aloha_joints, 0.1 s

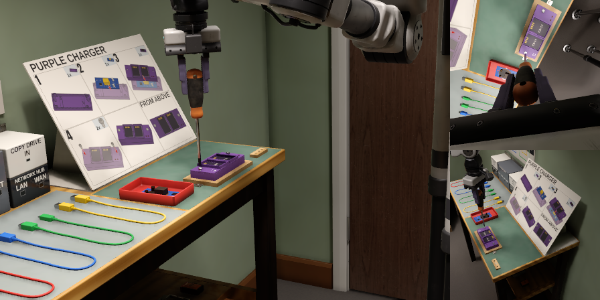R joints -70 108 79 121 68 90 20, 633 41 203, 0 -1 -100, -95 -30 0, 32. Torso joints 614. Camera 292 1515 518, 18 -94 -29, -98 -18 -5
[-1.226, 1.886, 1.372, 2.110, 1.195, 1.567, 0.353, 0.29, 0.614]

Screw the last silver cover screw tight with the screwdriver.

[-1.231, 1.908, 1.388, 2.102, 1.184, 1.546, -0.170, 0.20, 0.615]
